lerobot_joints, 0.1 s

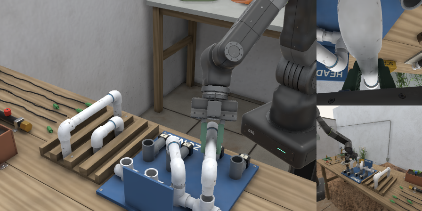R joints -7 22 101 43 33 -70, 524 91 135, 43 43 -79, -71 71 -1, 26. Torso joints 451. Camera 1078 638 729, -50 -69 -52, -81 59 -1
{"j1.pos": -6.9, "j2.pos": 21.9, "j3.pos": 101.3, "j4.pos": 42.8, "j5.pos": 33.0, "j6.pos": -69.9, "grip.pos": 24, "t1.pos": 450.5}

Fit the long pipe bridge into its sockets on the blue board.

{"j1.pos": -6.7, "j2.pos": 22.2, "j3.pos": 101.4, "j4.pos": 43.3, "j5.pos": 32.8, "j6.pos": -70.6, "grip.pos": 14, "t1.pos": 450.5}
